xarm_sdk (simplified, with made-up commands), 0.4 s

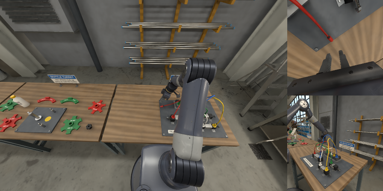R 536 38 95, -10 35 -93, -96 21 18, 26. Base. Head 4 50. Camera 19 159 767, 64 4 -77, 7 -100 0
arm.set_servo_cartesian([536.2, 38.2, 94.8, 168.8, 18.5, -106.0])
arm.set_gripper_position(200)
base.move(0.0, 0.0, 0.0)
head.move(3.9, 49.9)

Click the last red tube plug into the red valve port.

arm.set_servo_cartesian([535.0, 37.6, 89.3, 168.8, 18.5, -106.1])
arm.set_gripper_position(246)
base.move(0.0, -0.1, 0.0)
